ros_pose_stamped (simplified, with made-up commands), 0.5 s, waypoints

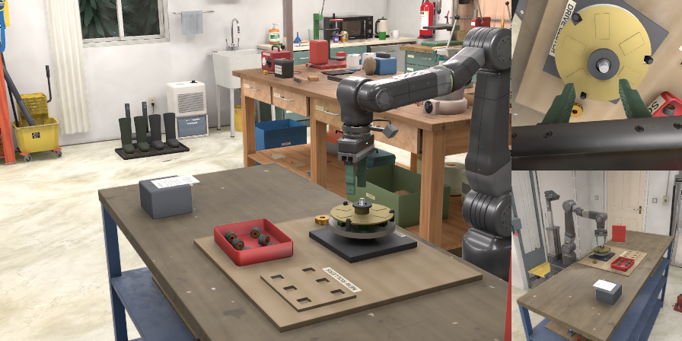R 470 0 1233, 0 0 -100, 78 63 0, 56. Base. Camera 1196 1336 1705, -32 -91 -27, -94 34 -3
pose: {position: {x: 0.4695, y: 0.0001, z: 1.2329}, orientation: {x: -0.431, y: -0.902, z: -0.001, w: 0.000}}
gripper: {position: 0.0561}
base: {forward: 0.0000, left: 0.0000, turn_left: 0.000}

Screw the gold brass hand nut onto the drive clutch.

pose: {position: {x: 0.4929, y: -0.1291, z: 1.1713}, orientation: {x: -0.307, y: -0.952, z: -0.004, w: 0.001}}
base: {forward: 0.0000, left: -0.0001, turn_left: 0.000}
